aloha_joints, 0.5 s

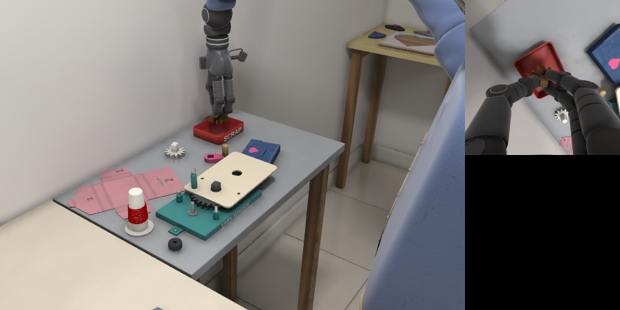R joints 130 32 -129 106 -66 27 12, 752 -212 79, 0 0 -100, -83 55 0, 8, tips 0 -15 176, 15 15 178, -15 14 178. Torso joints 443. Camera -22 822 653, 50 -71 -49, -82 -58 1
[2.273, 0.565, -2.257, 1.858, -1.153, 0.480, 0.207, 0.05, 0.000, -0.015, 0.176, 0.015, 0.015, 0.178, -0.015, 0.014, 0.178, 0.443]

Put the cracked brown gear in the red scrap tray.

[2.258, 0.564, -2.258, 1.866, -1.147, 0.454, 0.217, 0.00, 0.000, -0.008, 0.173, 0.015, 0.008, 0.175, -0.015, 0.009, 0.175, 0.443]
